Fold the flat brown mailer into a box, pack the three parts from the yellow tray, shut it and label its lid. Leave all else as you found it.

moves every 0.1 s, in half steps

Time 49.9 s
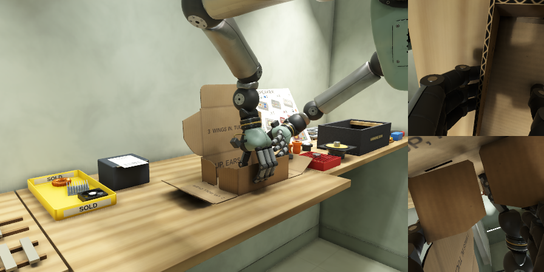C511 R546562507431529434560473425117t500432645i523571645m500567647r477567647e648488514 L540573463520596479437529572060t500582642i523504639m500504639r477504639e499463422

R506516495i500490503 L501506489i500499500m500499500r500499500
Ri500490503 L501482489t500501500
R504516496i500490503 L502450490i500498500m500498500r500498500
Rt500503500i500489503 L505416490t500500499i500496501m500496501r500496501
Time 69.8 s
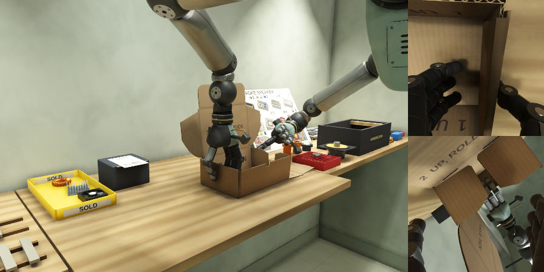C511 R554560516435526429553448433126t500424644i523575646m500575646r477575646e648487514 L512570464500600500422501437043t500527645i523474647m500467649r477474647e484460405

R505492493 L503492494m500507498
R503494494 L502494496m500504499
hold
hold
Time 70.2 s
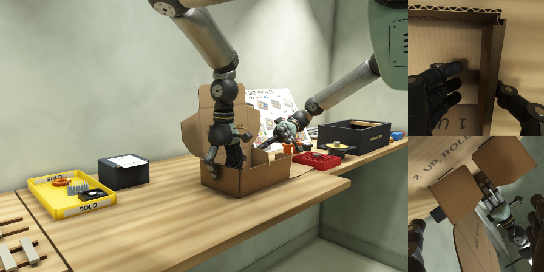C511 R555559515435526429553448433126t500424644i523575646m500575646r477575646e649486515 L512569464500600501422501437036t500527645i523474647m500474647r477474647e484459405

R538486495502514479500t500503501i500497501m500498501r500496501 L499498490500498500500t500499500i500502500m500502500r500502500
R575472491505528458500t500507501i500494501m500495501r500493501 L498498483500494500500t500495500i500505500m500505500r500505500
R588466496505534449500t500510500i500491500m500491500r500490500 L500498479500494500500i500505500m500505500r500505500
R577474511504538442500t500511500i500490500m500489500r500489500 L501498480500496500500i500505500m500505500r500505500
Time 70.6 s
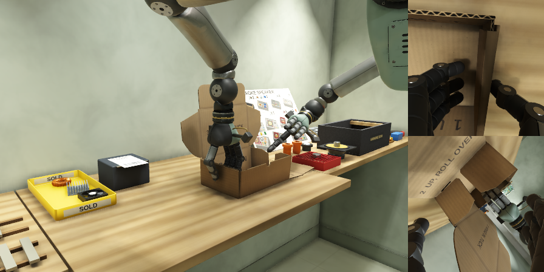C511 R567555515432544441526439425122t500430645i523569647m500569647r477568647e669474515 L512568461500600500424501435029t500524645i523478647m500478647r477477647e482459403

R557484532506542438500t500510500i500490500m500490500r500489500 L498500489500496500500t500496500i500505500m500505500r500505500
R535492550506542435500t500508500i500490500m500491500r500490500 L496502496t500496500i500505500m500505500r500505500
R516500556504542436500t500506500i500489500m500490500r500489500 Lt500496500i500505500m500505500r500505500
R500508557504542436500t500506500i500489500m500490500r500489500 Lt500496500i500505500m500505500r500505500
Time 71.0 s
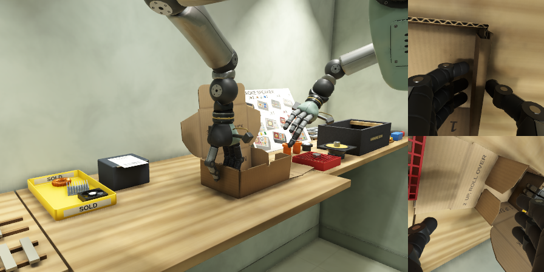C511 R576553523442571460480440422102t500439645i523558647m500558647r477556647e675464514 L512569460500600500425500433021t500521645i523482647m500482647r477482647e482459402

R484520547504538442500t500506500i500489500m500490500r500495500e407474528 Lt500496500i500505500m500505500r500505500
R462534529505530452500t500507500i500496500m500497500r500495500 Lt500496500i500505500m500505500r500505500
R453546516503524462500t500508500i500496500m500497500r500496500 Lt500496500i500505500m500506500r500505500
R453554508503518470500i500501500m500501500r500499500 Lt500496500i500505500m500506500r500505500
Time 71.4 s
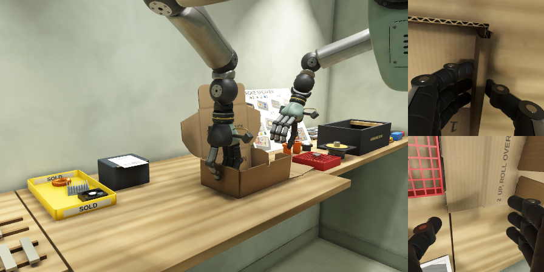C511 R572560533466591475440458432086t500445645i523548647m500549647r477548647e654461518 L512569460500600500425500433011t500517645i523488647m500488647r477488647e482460402

R467556503502512482500t500505500i500495500m500495500r500496500 L500500497t500496500i500505500m500506500r500505500
R483556499t500499500i500499500m500500499r500499500 L500504497t500499500i500501500m500501500r500501500
R493544495494502505500t500501500i500498500m500497500 L500506497t500489495i500505497m500506497r500506497
R491514487482500522500t500502500i500499500m500499500r500499500 L502508496t500477488i500511494m500512494r500511494
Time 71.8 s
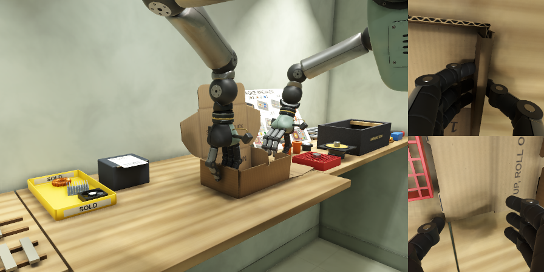C511 R566573533473593476431464438080t500449645i523546647m500547647r477545647e643467518 L512569460500600500425501433006t500515645i523491647m500491647r477491647e482460402

R487490477473500533500t500516499i500492500m500492500r500492500 L500508497t500469481i500517492m500517491r500517492
R488486460469500537500 Li500515493
R490484441467498535500t500513500i500496500m500497500r500496500 L503506500r500515493
R493480433470498533500t500505500i500505500m500504500r500505500 Lm500515493
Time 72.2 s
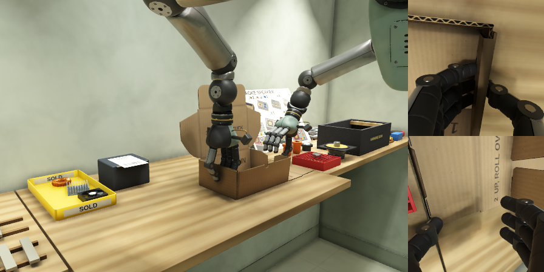C511 R565570530456582462439442446076t500447645i523539647m500541647r477539647e653472518 L511569459500600499426499433003t500514644i523494645m500493646r477493646e482460402

R494470425472496531500t500510501 Li500513493m500515493
R494452419469496531500t500518502e550516490
R487436423466496534500t500529504e546514488
R475432428464496538500t500540506e535526487
